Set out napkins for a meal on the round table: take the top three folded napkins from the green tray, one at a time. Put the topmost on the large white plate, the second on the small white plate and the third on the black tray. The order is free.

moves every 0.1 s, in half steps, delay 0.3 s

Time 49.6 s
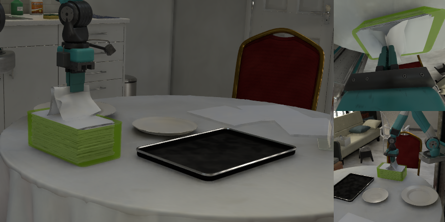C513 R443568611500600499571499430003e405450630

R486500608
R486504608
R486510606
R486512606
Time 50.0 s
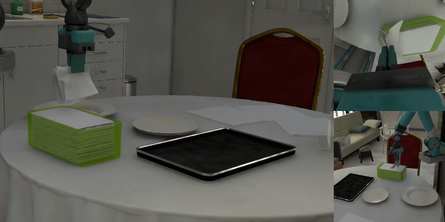C513 R441562632500600499571499430003e399446641

R486514608
R486518606
R486522606
R486524606
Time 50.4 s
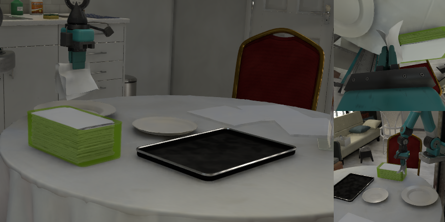C513 R438564655500600499571499430003e400446650

R486524606
R488528604
R489536600
R488548592
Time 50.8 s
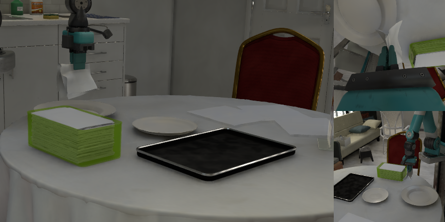C513 R434569677500600499571499430003e403450663

R492556567
R495558543
R499550522
R499536508
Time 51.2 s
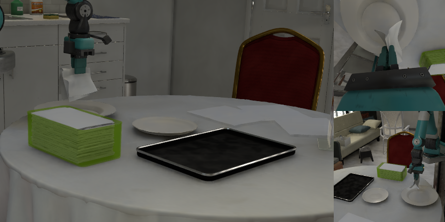C513 R432577697500600499571499430003e408457678

R500522502
hold
hold
hold
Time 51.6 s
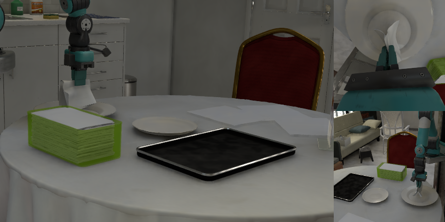C513 R431587702500600499571500430003e413463684

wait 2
R500516500
R500536500
R502554500
R502562500502498500500
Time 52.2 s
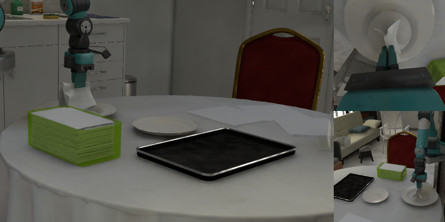C513 R431588702500600500571500430003e414464685

R500564500
R500558500
R500548500
R500534500
